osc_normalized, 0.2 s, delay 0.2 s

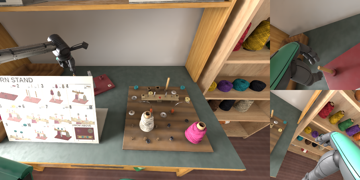R 352 -371 436, 0 0 -100, 100 0 0, 96, tips 15 -12 123, 21 106 124, 4 106 125, -13 107 122, -28 104 102. L 578 501 149, -2 8 -100, -70 -71 -5, 26, tips 15 -26 125, 24 -67 125, 7 -68 125, -10 -41 65, -22 -39 59. Base. Head 12 39. Camera 126 19 508, 70 17 -70, 21 -98 -2

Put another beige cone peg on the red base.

[0.000, 0.000, 0.000, 0.000, 0.000, 0.000, -1.00, 0.000, 0.000, 0.000, 0.000, 0.000, 0.000, 0.000, 0.000, 0.000, 0.000, 0.000, 0.000, 0.000, 0.000, 0.000, 0.040, -0.263, 0.096, -0.014, 0.000, -0.109, 0.45, 0.000, 0.000, 0.000, 0.000, 0.000, 0.000, 0.000, 0.000, 0.000, 0.000, 0.000, 0.000, 0.000, 0.000, 0.000, 0.000, 0.000, 0.000, 0.000, 0.000]
